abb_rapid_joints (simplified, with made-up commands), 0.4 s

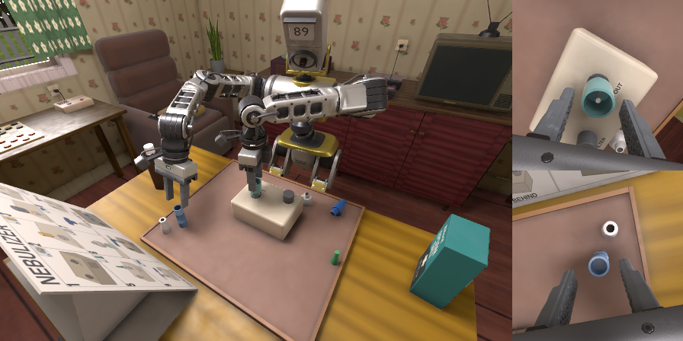R joints 109 10 -118 43 -67 75 -147, 650 -137 118, 26 -2 -97, -6 -100 0, 48. L joints 117 10 -110 68 120 -87 -25, 503 32 142, 0 0 -100, -98 -20 0, 52. Torso joints 341. Base. Camera 951 299 584, -68 -40 -62, -49 87 -3
T_ROB_R: MoveAbsJ [109.3,9.5,-118.3,42.8,-67.1,75.4,-147.4], v10, fine, tool0;
T_ROB_R: g_MoveTo 47.7;
T_ROB_L: MoveAbsJ [116.5,9.6,-109.5,68.5,119.7,-87.3,-24.6], v10, fine, tool0;
T_ROB_L: g_MoveTo 51.6;
Set_torso [340.8];
Set_base [0.0,0.0,0.0];

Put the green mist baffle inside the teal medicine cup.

T_ROB_R: MoveAbsJ [109.1,9.5,-118.3,42.8,-67.1,75.3,-147.4], v10, fine, tool0;
T_ROB_L: MoveAbsJ [118.2,15.6,-110.8,69.0,119.7,-89.3,-27.3], v150, fine, tool0;
T_ROB_L: g_MoveTo 38.0;
Set_torso [342.0];
Set_base [0.1,-0.1,0.0];
